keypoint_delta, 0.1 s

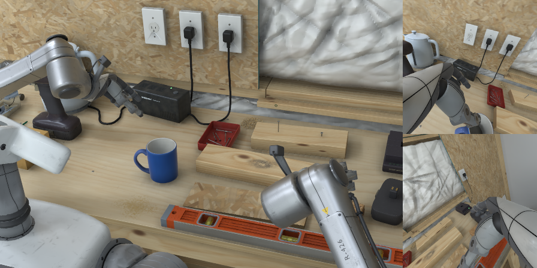R 185 740 1003, -16 54 83, 98 -1 20, 104, tips 8 -18 130, 25 120 131, 7 120 132, -11 121 127. L -201 742 1343, 70 71 8, 18 -7 -98, 43, tips 12 -9 134, 16 -90 135, 6 -47 81, -11 -43 71. Camera 947, -3 53 85, 100 5 0

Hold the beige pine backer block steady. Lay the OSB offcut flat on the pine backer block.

R498510520479499480469486516t500502500i500496502m500496502r500496502 L521501504494503498500502490t501497500i500502500m500500500r500500500
